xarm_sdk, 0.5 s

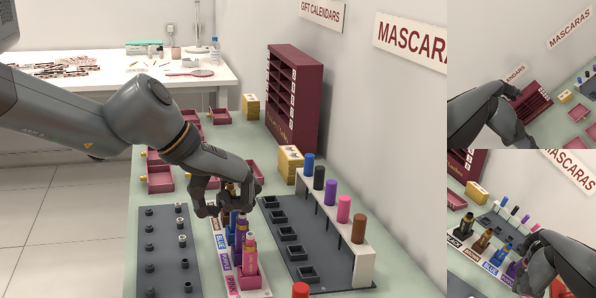R 522 -320 78, 7 0 -100, 100 4 7, 12, tips 18 27 108, 26 66 109, 6 45 74, -13 40 67. L 544 113 392, 0 0 -100, -100 0 0, 96, tips 17 13 122, 29 -106 123, 6 -107 125, -18 -107 121. Base. Camera 442 -925 448, 11 91 -39, 99 -12 0
right.set_servo_cartesian([522.3, -320.3, 78.4, 175.7, 0.2, 92.2])
right.set_gripper_position(109)
right.move_thumb(17.6, 26.6, 107.8)
right.move_index(25.7, 66.1, 109.1)
right.move_middle(5.6, 44.7, 74.4)
right.move_ring(-13.1, 40.2, 66.7)
left.set_servo_cartesian([543.6, 112.9, 392.4, 180.0, 0.0, -90.0])
left.set_gripper_position(850)
left.move_thumb(16.9, 12.7, 122.0)
left.move_index(29.1, -106.0, 123.5)
left.move_middle(5.6, -106.9, 124.6)
left.move_ring(-18.0, -107.0, 121.0)
base.move(0.0, 0.0, 0.0)

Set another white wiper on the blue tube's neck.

right.set_servo_cartesian([460.2, -288.8, 45.0, 178.9, 0.1, 92.2])
right.set_gripper_position(112)
right.move_thumb(17.6, 26.5, 107.0)
right.move_index(25.7, 66.4, 109.3)
right.move_middle(5.6, 43.7, 75.3)
right.move_ring(-13.1, 40.2, 66.9)
left.set_servo_cartesian([543.3, 113.5, 392.0, 180.0, 0.0, -90.0])
base.move(-0.2, 0.0, 0.0)
